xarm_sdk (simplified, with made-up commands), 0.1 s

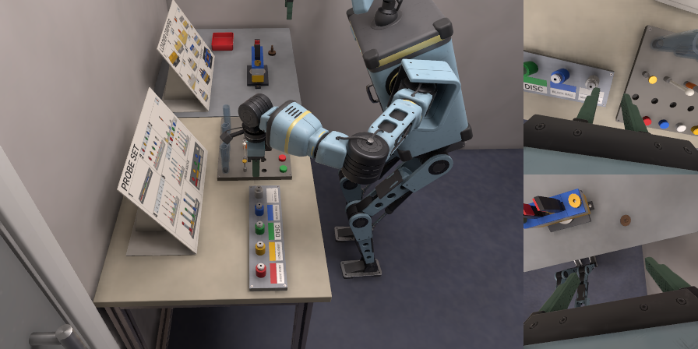R 380 -440 218, 0 0 -100, 0 -100 0, 110. L 520 350 83, 1 0 -100, 1 -100 0, 37. Base. Camera 516 1237 935, -1 -71 -70, -100 2 0
right.set_servo_cartesian([380.0, -440.5, 217.8, 180.0, -0.1, -0.1])
right.set_gripper_position(850)
left.set_servo_cartesian([519.8, 349.7, 83.0, 179.8, -0.4, 0.6])
left.set_gripper_position(284)
base.move(0.0, 0.0, 0.0)

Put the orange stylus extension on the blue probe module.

right.set_servo_cartesian([380.3, -440.6, 217.6, 180.0, -0.1, 0.0])
left.set_servo_cartesian([530.1, 299.5, 93.0, 179.9, -0.3, 0.6])
left.set_gripper_position(245)
base.move(0.0, 0.1, 0.0)
